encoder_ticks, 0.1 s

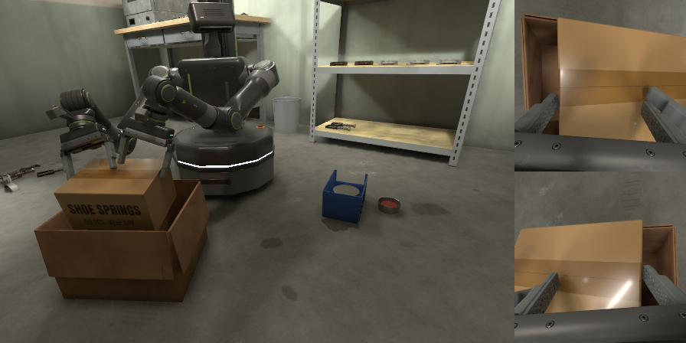R joints 50 20 85 35 -99 13, 699 -216 344, 50 30 -81, 16 -95 -26, 110. L joints 70 -12 56 15 -101 30, 676 -83 348, 22 -32 -92, -6 -95 31, 110. Torso joints 20. Camera 1341 294 616, -91 -9 -39, -8 100 -4
2615,2278,3013,2452,927,2193,110,2849,1908,2680,2223,904,2389,110,20

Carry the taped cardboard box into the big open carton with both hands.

2574,2260,2999,2453,984,2167,110,2814,1890,2657,2198,961,2366,110,21
